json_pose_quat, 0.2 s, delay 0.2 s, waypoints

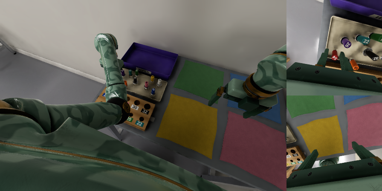R 412 -181 182, 0 0 -100, -1 -100 0, 110. L 471 343 48, -1 0 -100, 0 -100 0, 36. Base. Camera 122 26 578, 48 20 -86, 39 -92 0
{"right": {"position": [0.412, -0.181, 0.182], "rotation": [0.002, 1.000, -0.004, 0.000], "gripper": 0.110}, "left": {"position": [0.471, 0.343, 0.048], "rotation": [0.001, 1.000, 0.002, -0.003], "gripper": 0.036}, "base": [0.000, 0.000, 0.000]}

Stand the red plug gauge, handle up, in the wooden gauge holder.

{"right": {"position": [0.412, -0.182, 0.181], "rotation": [0.000, 1.000, 0.000, -0.001]}, "left": {"position": [0.473, 0.342, 0.046], "rotation": [0.000, 1.000, 0.000, 0.000], "gripper": 0.034}, "base": [0.000, 0.000, 0.001]}
